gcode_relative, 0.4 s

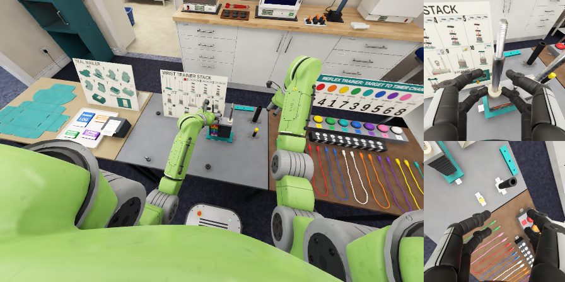R 634 -193 274, 26 0 -96, 84 -49 23, 63, tips 18 -13 146, 18 66 147, -18 66 147, -18 -13 147. L 605 106 207, 79 -22 -57, -26 -97 2, 39, tips 18 27 147, 18 -28 147, -18 -17 145, -18 19 146. Base. Camera 100 13 796, 49 10 -87, 19 -98 0

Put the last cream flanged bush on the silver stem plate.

T1 G91 G1 X0.0 Y0.0 Z0.0 A0.0 B0.0 C0.0 S62.7
T2 G91 G1 X0.7 Y-0.3 Z-7.4 A0.0 B-0.1 C0.0 S39.2
